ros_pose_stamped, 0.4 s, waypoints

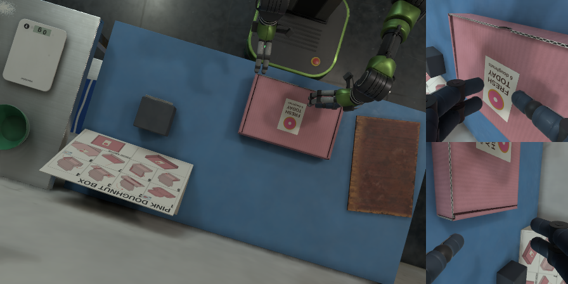R 434 -176 162, 77 14 -62, 61 11 79, 72, tips 0 -45 146, 12 44 147, -12 44 146. L 500 45 119, 24 -67 -70, 1 72 -69, 30, tips 0 24 145, 12 -22 146, -12 -23 146. Base. Camera 768 -239 1377, -3 -1 -100, -29 96 0
right_pose: {position: {x: 0.4342, y: -0.1762, z: 0.1622}, orientation: {x: 0.576, y: 0.691, z: 0.333, w: 0.282}}
right_gripper: {position: 0.0720}
right_thumb: {thumb_x: 0.0000, thumb_y: -0.0451, thumb_z: 0.1457}
right_index: {index_x: 0.0115, index_y: 0.0441, index_z: 0.1466}
right_middle: {middle_x: -0.0115, middle_y: 0.0439, middle_z: 0.1464}
left_pose: {position: {x: 0.5000, y: 0.0447, z: 0.1193}, orientation: {x: -0.041, y: 0.922, z: -0.369, w: 0.114}}
left_gripper: {position: 0.0299}
left_thumb: {thumb_x: 0.0000, thumb_y: 0.0244, thumb_z: 0.1450}
left_index: {index_x: 0.0115, index_y: -0.0224, index_z: 0.1463}
left_middle: {middle_x: -0.0115, middle_y: -0.0228, middle_z: 0.1464}
base: {forward: 0.0000, left: 0.0000, turn_left: 0.000}

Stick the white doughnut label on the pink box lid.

right_pose: {position: {x: 0.4343, y: -0.1757, z: 0.1615}, orientation: {x: 0.576, y: 0.691, z: 0.334, w: 0.281}}
right_gripper: {position: 0.0725}
right_thumb: {thumb_x: 0.0000, thumb_y: -0.0450, thumb_z: 0.1457}
right_index: {index_x: 0.0115, index_y: 0.0445, index_z: 0.1466}
right_middle: {middle_x: -0.0115, middle_y: 0.0447, middle_z: 0.1463}
left_pose: {position: {x: 0.4845, y: 0.1117, z: 0.1457}, orientation: {x: -0.118, y: 0.899, z: -0.396, w: 0.145}}
left_gripper: {position: 0.0418}
left_thumb: {thumb_x: 0.0000, thumb_y: 0.0304, thumb_z: 0.1451}
left_index: {index_x: 0.0115, index_y: -0.0286, index_z: 0.1463}
left_middle: {middle_x: -0.0115, middle_y: -0.0288, middle_z: 0.1464}
base: {forward: 0.0000, left: 0.0001, turn_left: 0.000}
